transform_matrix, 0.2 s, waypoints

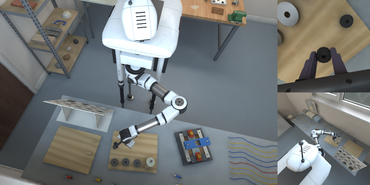R 646 36 86, 0 -1 -100, -43 -90 0, 30. Base. Camera 888 140 1284, -48 -8 -87, -22 98 3
matrix: 0.903 -0.431 0.002 0.646 -0.431 -0.903 -0.005 0.036 0.004 0.004 -1.000 0.086; gripper: 0.030
base: 0.000 0.000 0.000

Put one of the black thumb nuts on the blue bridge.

matrix: 0.979 0.202 -0.005 0.631 0.202 -0.979 -0.002 0.119 -0.006 0.001 -1.000 0.112; gripper: 0.000
